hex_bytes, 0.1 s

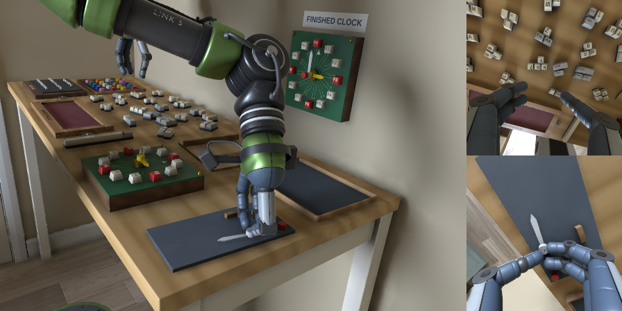R 51 298 455, 0 100 0, -18 0 98, 2, tips 0 -10 129, 12 12 131, -12 6 130. L -267 174 1046, 1 100 0, 77 -1 -64, 50, tips 0 34 145, 12 -34 146, -12 -33 147. Base. Camera 1129, 2 37 93, 100 -6 0

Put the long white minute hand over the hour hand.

7FF8007D4800800800FFF80080D7F78008008008007F47F48008008008008008009A2800800800800800800800800800800800800
